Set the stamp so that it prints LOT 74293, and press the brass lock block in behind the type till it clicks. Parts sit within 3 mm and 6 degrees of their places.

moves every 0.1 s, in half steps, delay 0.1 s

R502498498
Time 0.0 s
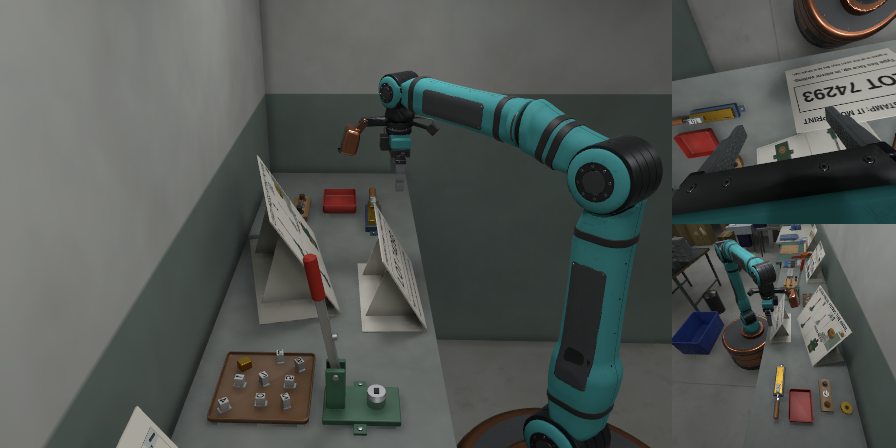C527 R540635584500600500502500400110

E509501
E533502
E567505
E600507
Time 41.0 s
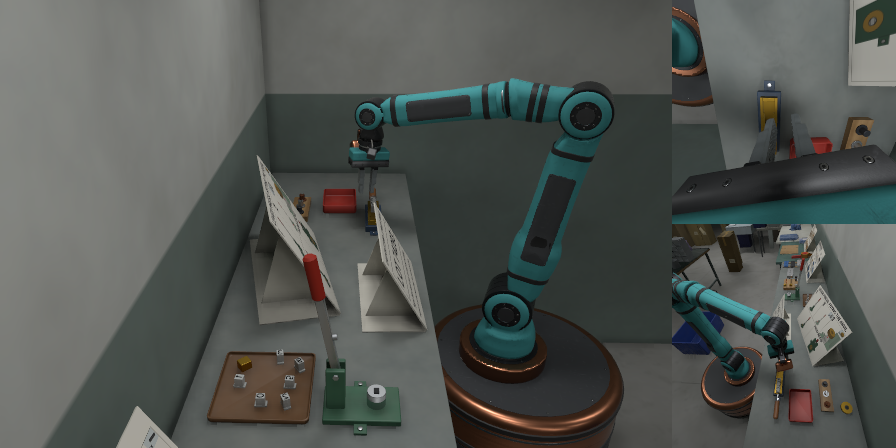C527 R523662631492600496404491474022

R459422386510446526500
R459426385512444527500
R460430384513444527500
R465434383513444528500
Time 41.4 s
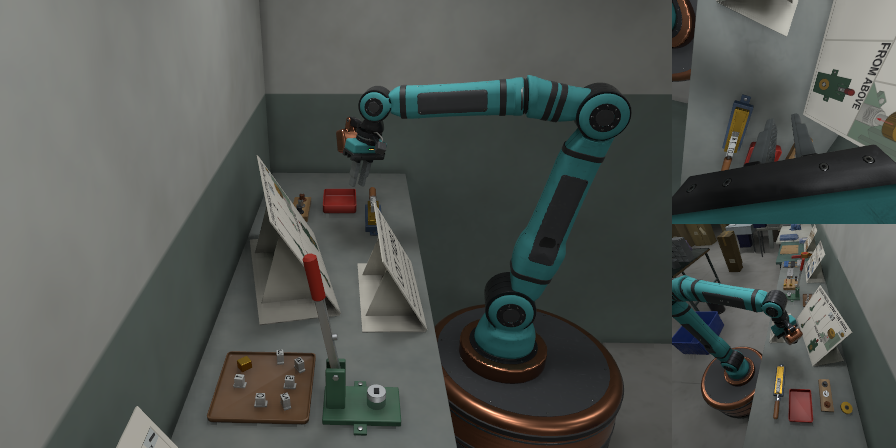C527 R514647608475597499424479438022

R467438380514442524500
R469444376514440523500
R471448372514440520500
R473452370513440516500
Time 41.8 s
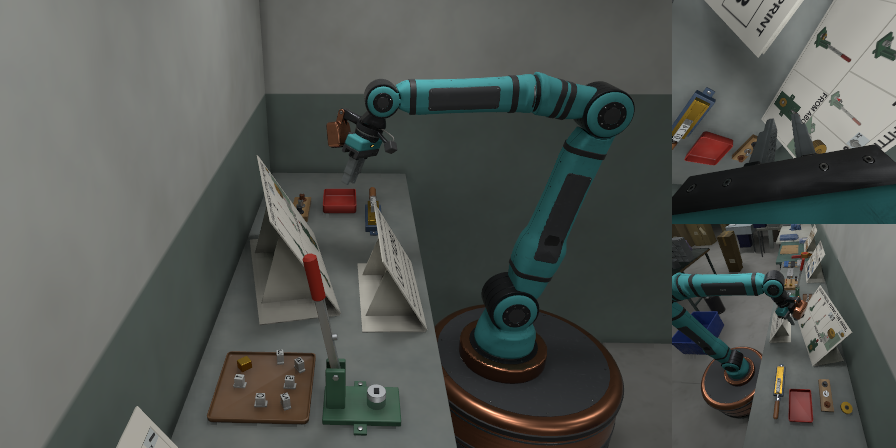C527 R509637588463593497451478416022

R471458369513438512500
R466462367512438508500
R461466367512438507500
R456464370512440508500
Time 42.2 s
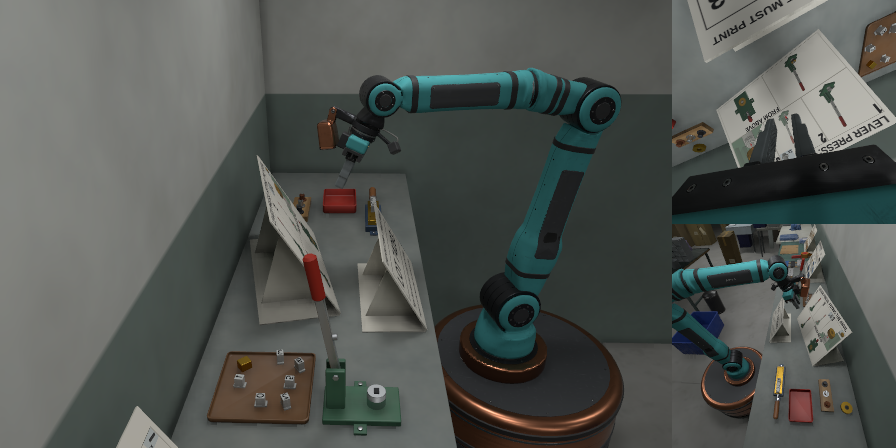C527 R503630564460591490488484402022

R451466369513440509500
R442466370512442508500
R435466373513442510500
R427466377514444511500
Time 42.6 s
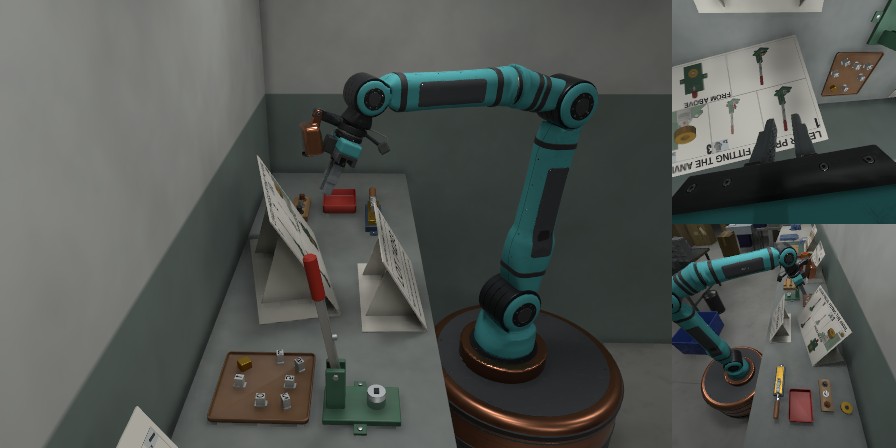C527 R491623537460590483530495405022

R424466377513444512500
R421470378514446513500
R418474377513446514500
R418482376513448513500
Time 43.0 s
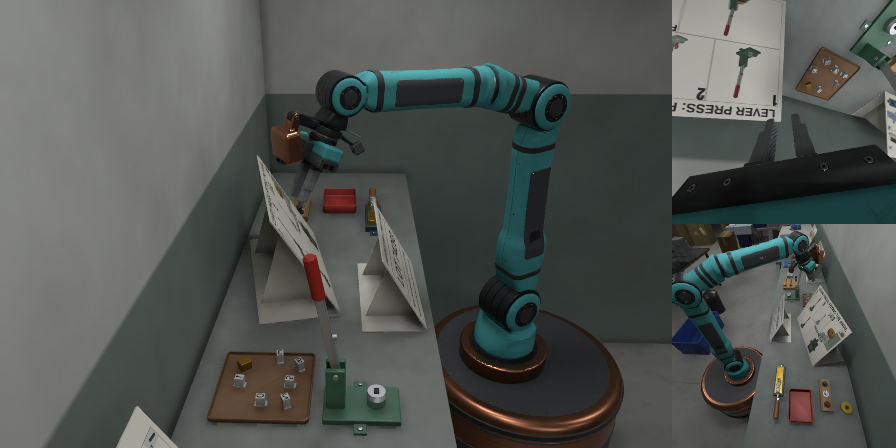C527 R479618518460589478558506418022

R420492375513448513500
R427508373510446509500
R436524372507444505500
R452548376503444498500
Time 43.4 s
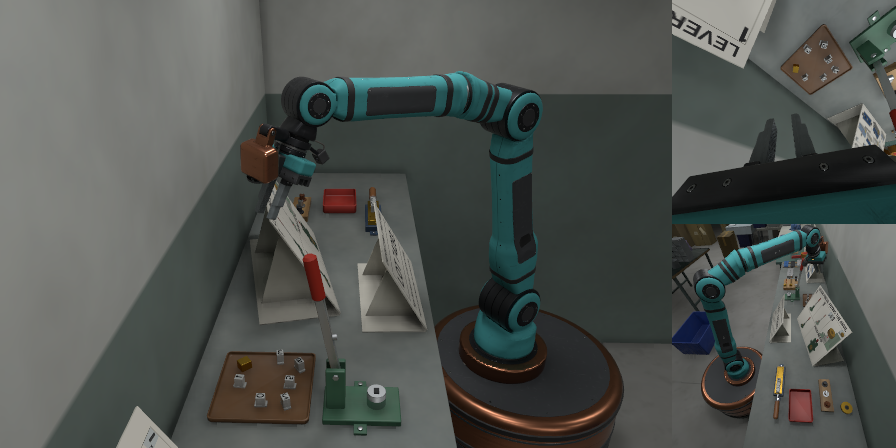C527 R463618491464589472583517447022

R470570382499444491500
R491592395494442488500
R510608407489442485500
R524616420487444483500
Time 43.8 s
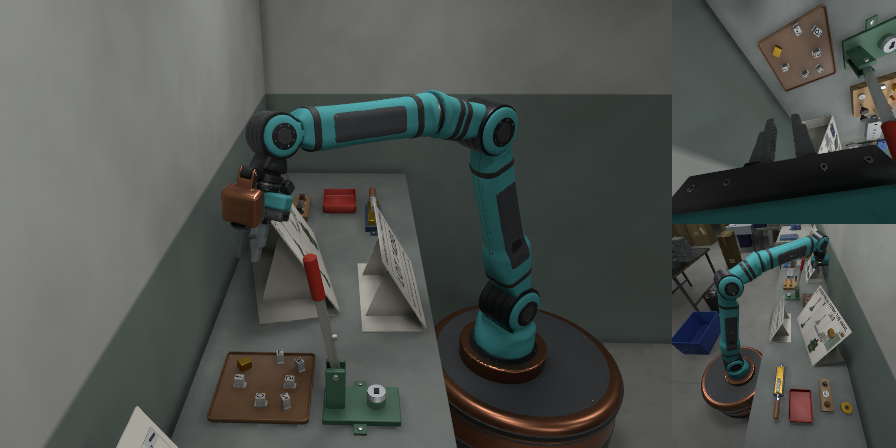C527 R460631473480590462596511476022

R533622430482446481500
R539626439480448480500
R544628447477450483500
R546628452477454487500
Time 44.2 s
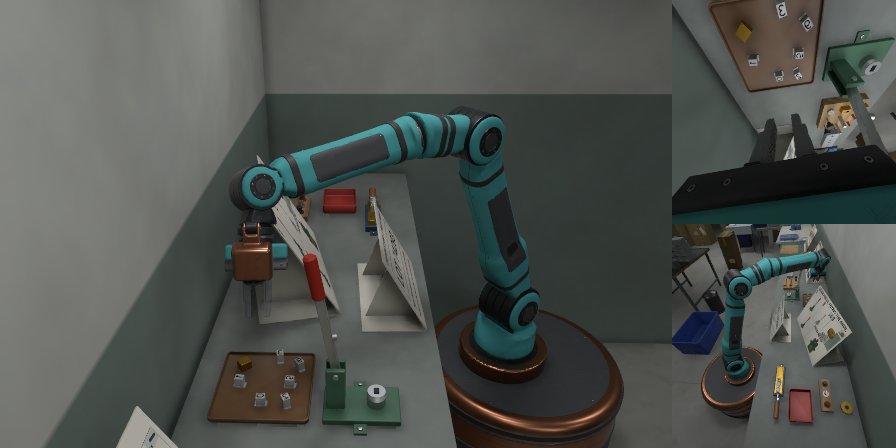C527 R466653460505586450600500509022

R548626458477458491500
R541612468480466496500
R533594478484474498500
R523564489489484501500
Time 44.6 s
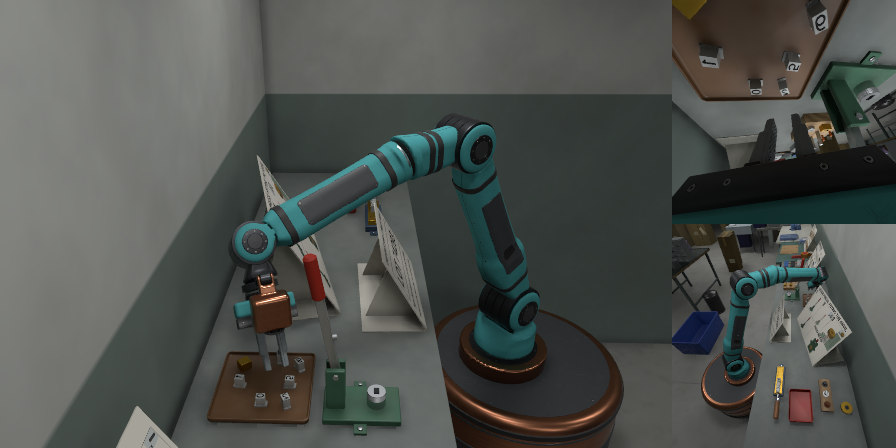C527 R474675452522579443594498534022

R515542495493490502500
R509518499
hold
hold
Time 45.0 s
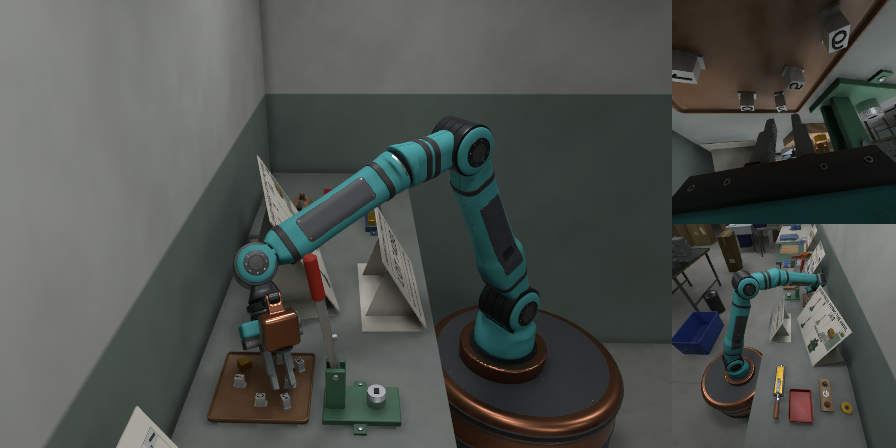C527 R476683450525576441592500540022

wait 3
R501496503
hold
hold
R502506501
R503516499
R504528495
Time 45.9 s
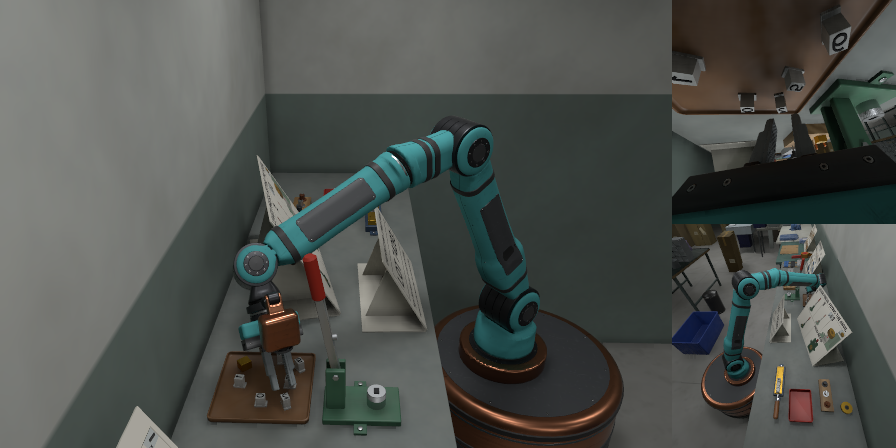C527 R476685450525577441592500540022

R505530493
R504524495
R503516497
R503508499
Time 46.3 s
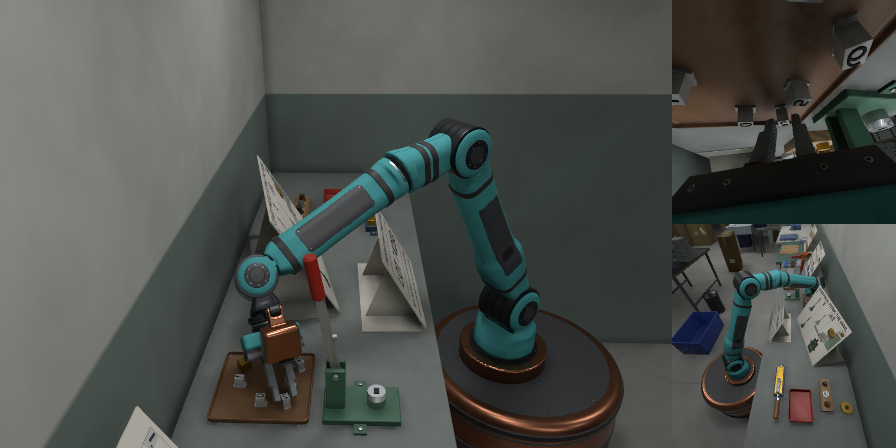C527 R477689449525576441592500540022

hold
hold
R504498502500500500486
hold
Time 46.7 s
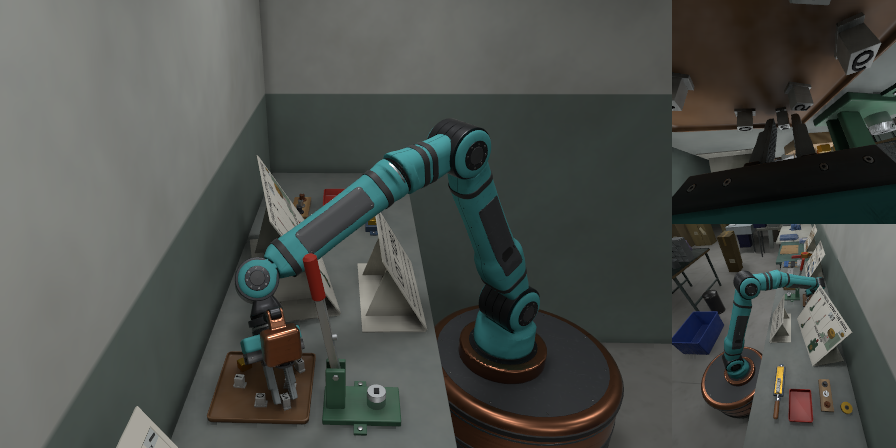C527 R477691449525577441592500540022

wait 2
R501496503
R500488504500500500495
R499480506
R498466510
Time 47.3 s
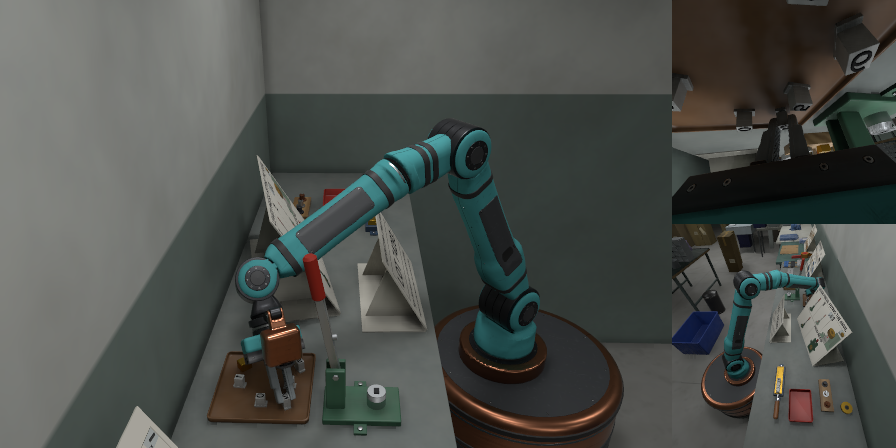C527 R477690449525577441592500540013

R497458512
R497458512
R499466508
R499480506
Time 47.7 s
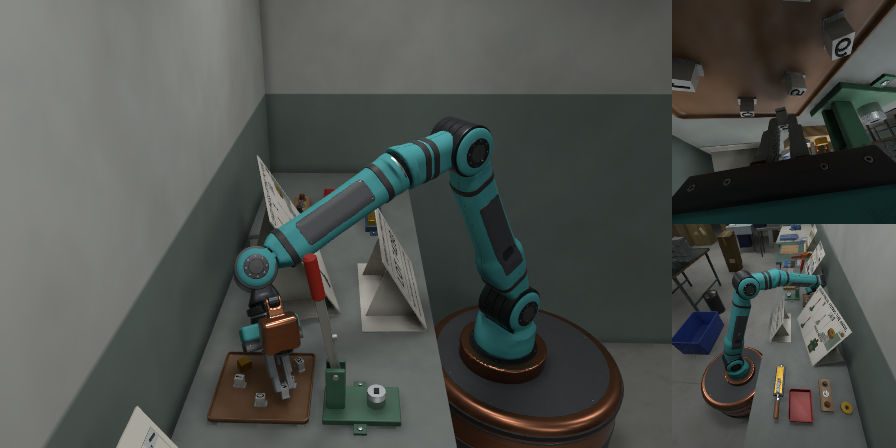C527 R476684451525577441592500539013

hold
hold
hold
R498496504500510500500
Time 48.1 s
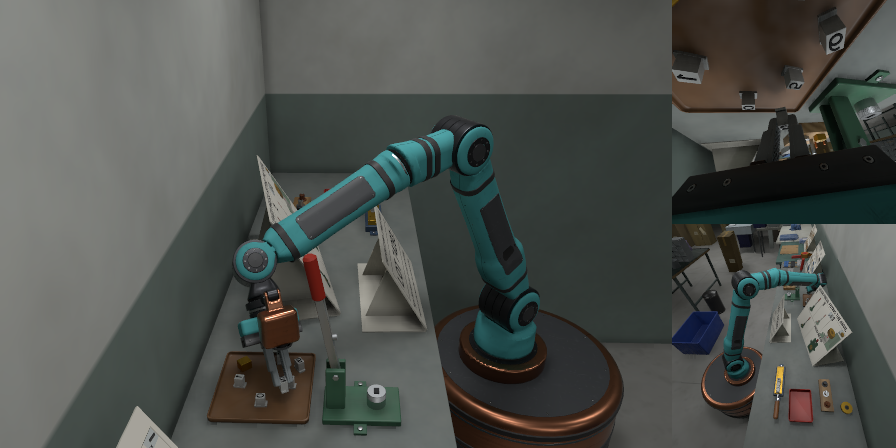C527 R476682451525577441592500540013

R495496507500520500500
R491494511500534500500
R488492515500546500500
R483490520499560502500
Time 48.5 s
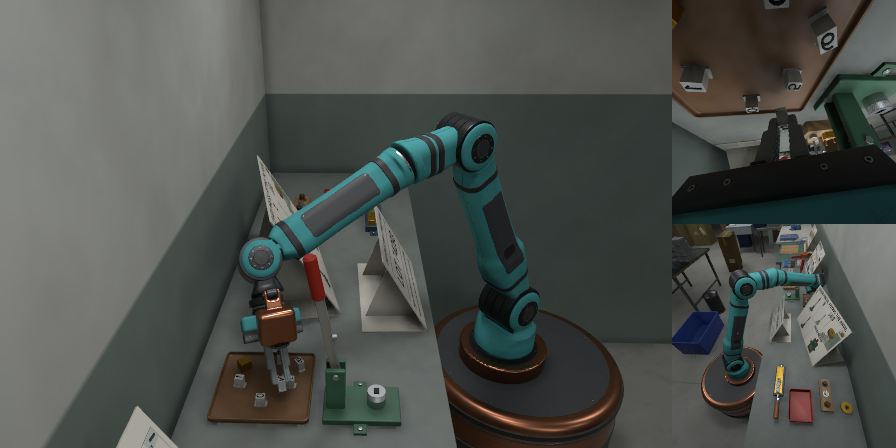C527 R474682452517577438597499526013

R481490522500568502500
R479492526500574502500
R478494526500578502500
R479494526500578502500
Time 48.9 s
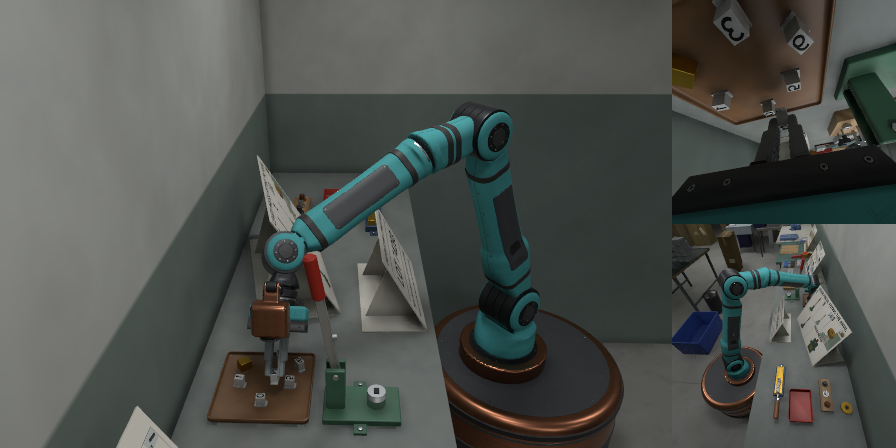C527 R470681457486577437597499477013

R480496527500576502500
R481498524501570502500
R482500523501564502500
R484502520501560502500
